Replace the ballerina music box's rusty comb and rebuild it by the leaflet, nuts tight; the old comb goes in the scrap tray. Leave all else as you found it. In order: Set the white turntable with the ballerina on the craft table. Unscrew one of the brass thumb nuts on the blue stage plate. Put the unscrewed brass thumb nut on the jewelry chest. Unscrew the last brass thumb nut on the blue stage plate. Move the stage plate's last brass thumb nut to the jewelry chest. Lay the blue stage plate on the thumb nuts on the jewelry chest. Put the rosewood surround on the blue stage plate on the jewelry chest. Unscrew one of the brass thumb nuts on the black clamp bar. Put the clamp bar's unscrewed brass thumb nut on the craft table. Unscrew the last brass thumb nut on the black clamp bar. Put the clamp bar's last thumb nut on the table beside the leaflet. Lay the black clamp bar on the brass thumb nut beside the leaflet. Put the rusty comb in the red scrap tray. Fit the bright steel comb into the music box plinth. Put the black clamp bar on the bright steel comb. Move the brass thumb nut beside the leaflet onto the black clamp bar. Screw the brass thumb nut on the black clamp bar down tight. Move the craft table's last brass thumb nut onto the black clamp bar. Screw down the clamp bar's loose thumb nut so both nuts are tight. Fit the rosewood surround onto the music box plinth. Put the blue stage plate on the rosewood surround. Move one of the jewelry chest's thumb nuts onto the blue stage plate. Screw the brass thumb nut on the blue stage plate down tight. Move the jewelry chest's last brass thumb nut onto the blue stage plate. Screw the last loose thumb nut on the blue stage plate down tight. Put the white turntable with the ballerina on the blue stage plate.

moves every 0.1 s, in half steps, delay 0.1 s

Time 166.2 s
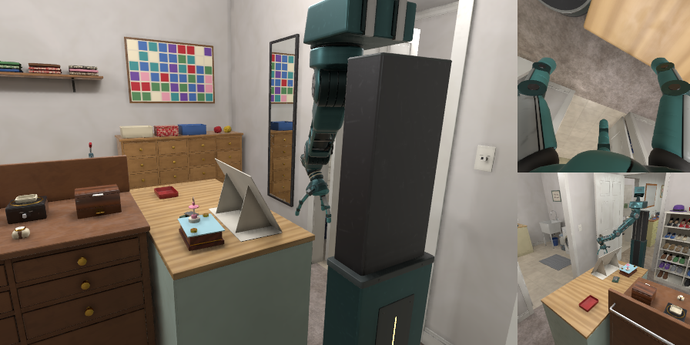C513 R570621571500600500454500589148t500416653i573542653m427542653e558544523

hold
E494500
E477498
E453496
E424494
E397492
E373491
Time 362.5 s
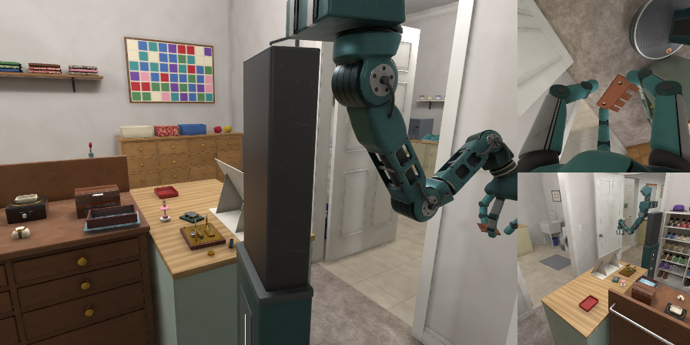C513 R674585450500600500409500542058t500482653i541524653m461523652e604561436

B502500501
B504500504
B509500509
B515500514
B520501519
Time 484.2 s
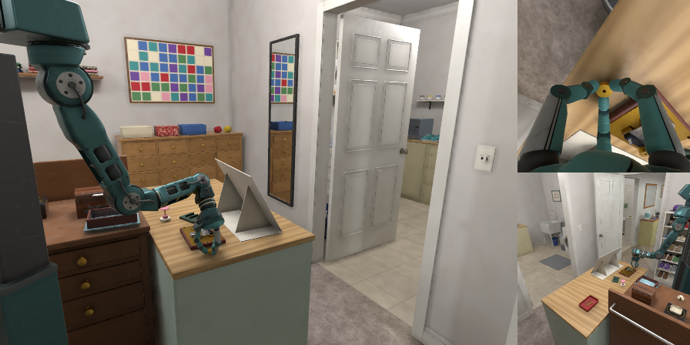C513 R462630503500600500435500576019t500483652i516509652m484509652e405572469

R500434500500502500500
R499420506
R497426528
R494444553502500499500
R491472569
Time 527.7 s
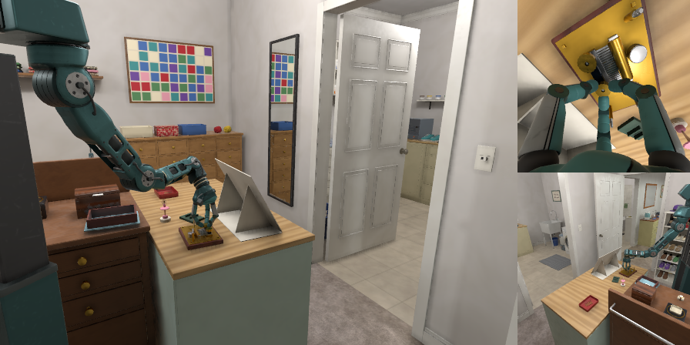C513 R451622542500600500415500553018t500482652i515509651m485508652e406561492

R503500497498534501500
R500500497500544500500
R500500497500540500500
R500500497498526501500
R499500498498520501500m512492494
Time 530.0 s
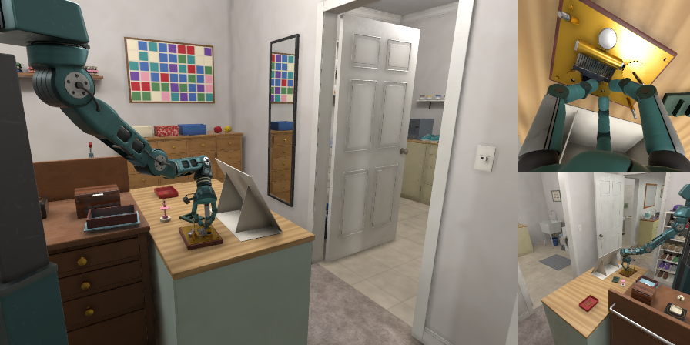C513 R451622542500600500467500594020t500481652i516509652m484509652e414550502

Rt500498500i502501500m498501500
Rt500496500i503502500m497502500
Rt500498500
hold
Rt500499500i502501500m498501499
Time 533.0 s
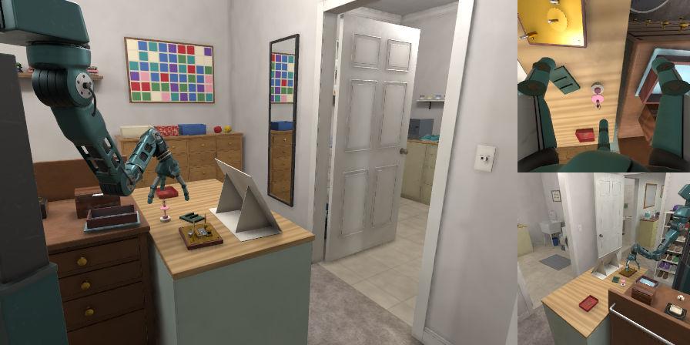C513 R407595554487599507401488496148t500415652i573542653m427542653e389566491

R415482487500440500500
R418484481500442500500
R423486478500442497500
R424488476501440494500
R426490475502440496500
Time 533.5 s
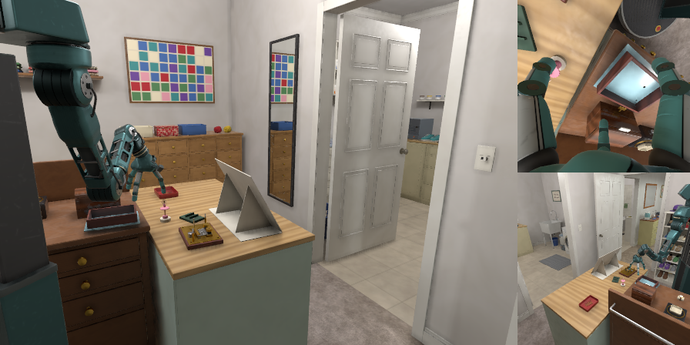C513 R384591550487599500418489444148t500415652i573542653m427542653e381569485

R431494471503442495500
R433496472504442492500
R438500471504444492500
R443506471503448495500
R449514472503452495500
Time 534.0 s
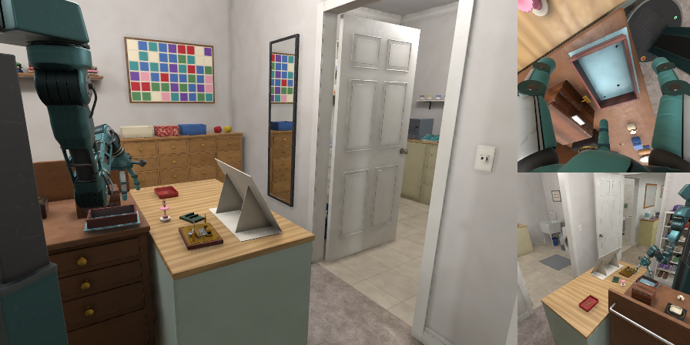C513 R365589542496600498459496409148t500415652i573542653m427542653e375571478

R457520476503460495500
R472528481503472497500
R484532487502484499500
R492524493500494500500
R497510500501498502500
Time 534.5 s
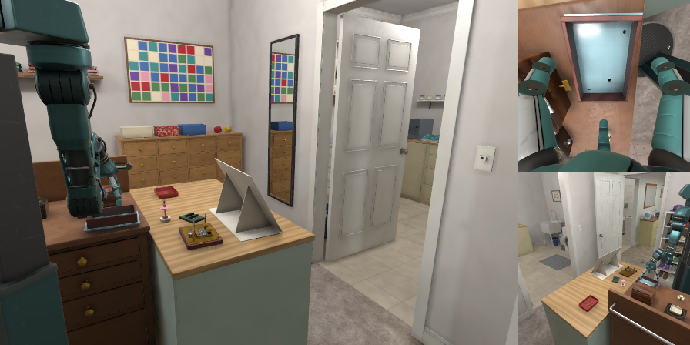C513 R356595536501600500490500400148t500415652i573542653m427542653e375574469

R500502500
hold
Rt500498499i502501499m498501499
Rt500493495i507504495m493504495
Rt500487492i511507492m488507492
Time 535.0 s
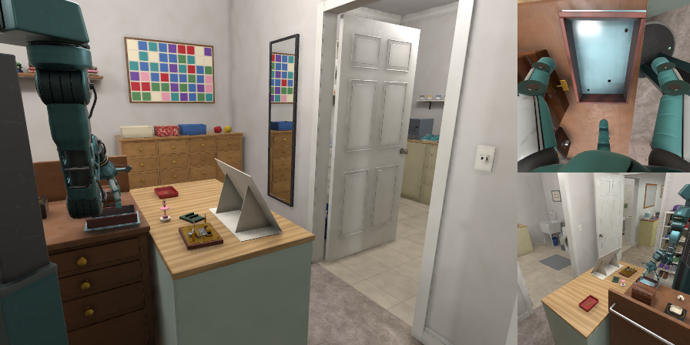C513 R355596536500600500491500400148t500414652i574543652m426543652e375575467

Rt500483489i515509489m485509489
Rt500482487i516509488m484509488
Rt500488490
Ri507504495m493504495
Rt500499498
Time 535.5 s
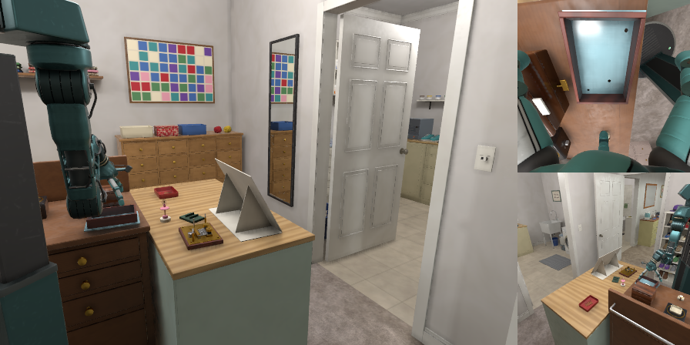C513 R355596536500600500491500400148t500392636i592553639m407554639e375575467

hold
Rt500505504i497498501m502499501
R500512500t500510509i492495506m508495505
R500528500t500512510i489494508m511494507
R500540500t500511508i490494508m510494507
R500544503t500504503m508496506
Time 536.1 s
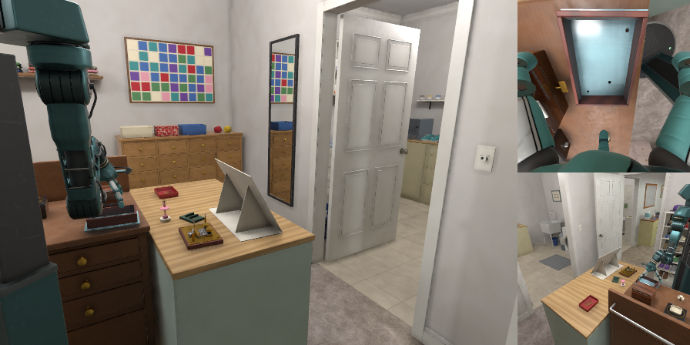C513 R355599536500600500491500400148t500400643i588551642m412551641e376575466

R501544502t500502502
R500538500500502500500t500498498i497498501m501499500
R500530500t500503501i493496503m506497503
R498522501t500501500i499499501m501499501
R500512500t500504502i495497502m506497503
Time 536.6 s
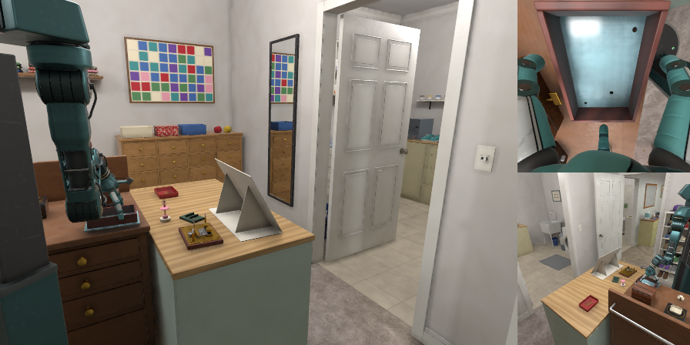C513 R355610536501600500491500400148t500405646i579546648m420546647e378576462

Rt500507503i491495504m510494504
Rt500500501i503502499m498501499
hold
hold
Ri503502498
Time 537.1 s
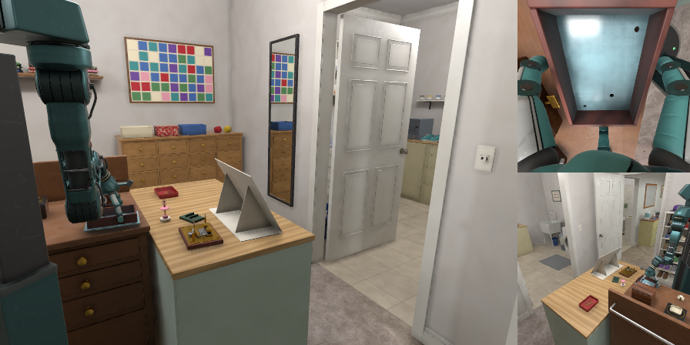C513 R355611536500600500490500400148t500408648i578545649m423545649e378576462

hold
hold
Rt500507504i495497504m503498503
Ri495497503
Rt500506503i495497503m504498503
Rt500503501i494496502m506497503
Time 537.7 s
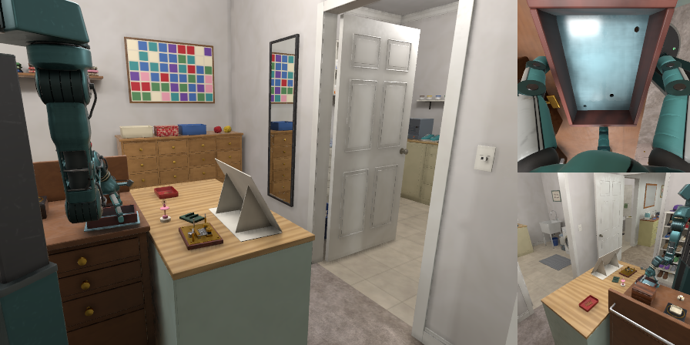C513 R355611537500600500490500400148t500413651i577544650m422545650e378576462

Ri496498502m506496503
Rt500501501
Rt500502501i495497501m504498501
Rt500504501i495497501m504497500
Rt500505500i495497500m504498500
Rt500499500i501500500m504498500
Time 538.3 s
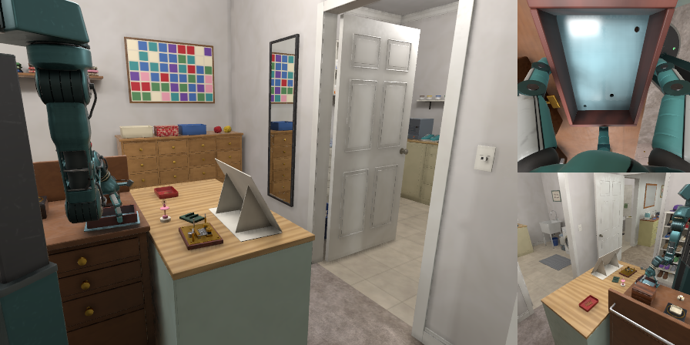C513 R355611537500600500490500400146t500417652i569540652m431540653e378576462

Rt500502501i496498501m503498501
Rt500508503i489494504m509495503
Rt500514504i482490504m513493504
Ri483490504m514492504
Ri483490504
hold
Ri483490504
Ri484490504
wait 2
R500496500i483489504m512493503
R500492500i483489504
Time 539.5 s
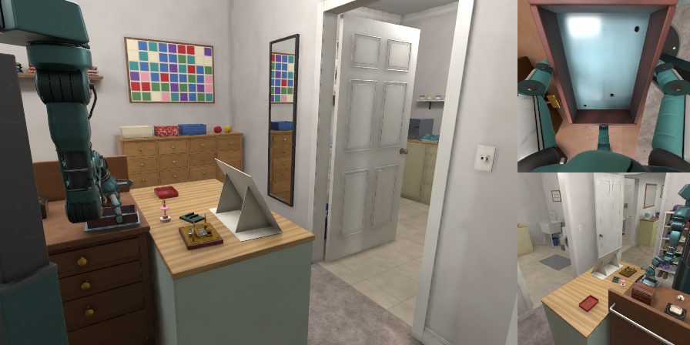C513 R355611537500600500490500400141t500418653i568539653m434538654e378576462

R500488503i484489504
R500484500t501512503i484489504
R502470499t501512503i484489504m511494502
R508456501500504500500t501512503i484488504
R534462504500518500500t501512503i484488504
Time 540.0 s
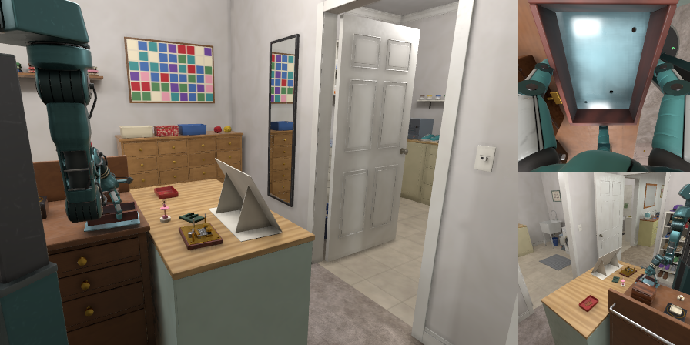C513 R355607536500600500490500400141t500419653i568539653m434538654e377576463

R562478504500532500500t501512503i484488504
R582492506500540500500t501512503i484488504
R587496506500544500500t501512503i484488504
R589498505499546498500t501512503i484487504
R586498505499544498500t501512503i484487504
